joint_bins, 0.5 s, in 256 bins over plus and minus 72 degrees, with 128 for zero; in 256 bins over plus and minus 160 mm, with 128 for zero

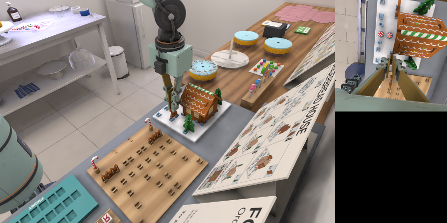R joints 39 38 106 0 37 -40, 612 -472 985, 0 0 -100, 1 -100 0, 7. Torso joints 160. Base. Camera 178 -880 1494, 52 53 -67, 67 -74 -6

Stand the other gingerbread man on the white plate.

128 129 128 128 127 128 10 128 128 128 128
